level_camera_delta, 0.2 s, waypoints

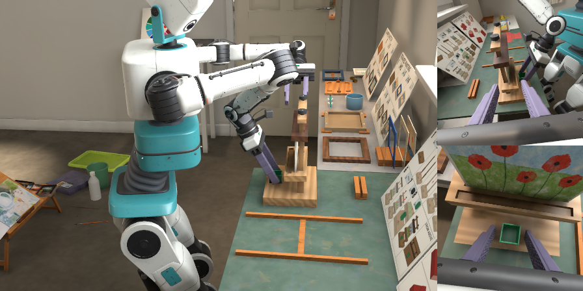R 156 746 1518, 48 87 -8, -17 -1 -99, 66. L 247 559 1720, -14 50 -86, -99 0 16, 50. Base. Camera 796, -2 38 92, 100 4 0

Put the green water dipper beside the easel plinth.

R499494500 L500500500500500500500 B500500500
